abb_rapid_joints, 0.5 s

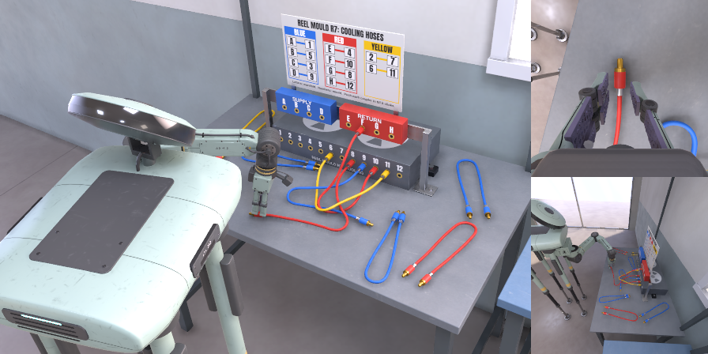R joints -51 103 88 125 -99 -97 -168, 605 -30 45, -2 21 -98, 100 9 0, 30. Torso joints 614. Base. Camera -675 -620 1210, 73 32 -60, 32 -94 -11
MoveAbsJ [-51.3,102.5,87.8,124.7,-99.3,-96.5,-168.2], vmax, fine, tool0;
g_MoveTo 29.6;
Set_torso [614.0];
Set_base [0.0,0.0,0.0];

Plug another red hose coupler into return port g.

MoveAbsJ [-51.1,101.4,90.9,125.2,-96.8,-94.2,-168.5], vmax, fine, tool0;
Set_base [0.2,-0.1,0.0];
